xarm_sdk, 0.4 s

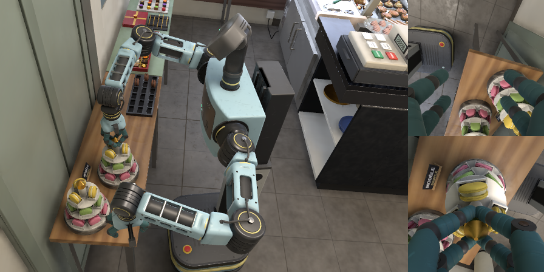R 454 -6 204, 0 0 -100, -96 -28 0, 0, tips 19 -6 130, 19 5 130, -19 7 130, -19 -5 130. L 411 374 241, 2 -21 -98, 99 11 0, 63, tips 19 40 131, 19 -40 131, -19 -40 131, -19 40 131. Base. Camera 378 896 1203, -19 -66 -73, -98 16 11
right.set_servo_cartesian([454.3, -6.1, 204.1, 179.8, 0.2, -74.0])
right.set_gripper_position(0)
right.move_thumb(19.1, -6.1, 129.8)
right.move_index(18.6, 5.2, 129.7)
right.move_middle(-18.6, 6.5, 130.4)
right.move_ring(-18.6, -4.9, 130.2)
left.set_servo_cartesian([410.9, 373.8, 241.1, 179.9, 11.9, 96.5])
left.set_gripper_position(483)
left.move_thumb(18.5, 39.8, 131.0)
left.move_index(18.6, -39.8, 131.5)
left.move_middle(-18.6, -39.8, 131.5)
left.move_ring(-18.6, 39.6, 131.3)
base.move(0.0, 0.0, 0.0)

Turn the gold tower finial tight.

right.set_servo_cartesian([454.2, -5.9, 203.6, 179.8, 0.1, -137.0])
right.move_thumb(18.8, 2.6, 125.9)
right.move_index(18.6, -7.4, 123.3)
right.move_middle(-18.6, -8.7, 122.5)
right.move_ring(-18.6, 9.5, 122.6)
left.set_servo_cartesian([411.2, 373.9, 241.1, 179.9, 11.9, 96.5])
left.move_thumb(18.5, 39.7, 131.4)
left.move_index(18.6, -40.2, 131.5)
left.move_middle(-18.6, -40.2, 131.5)
left.move_ring(-18.6, 40.0, 131.4)
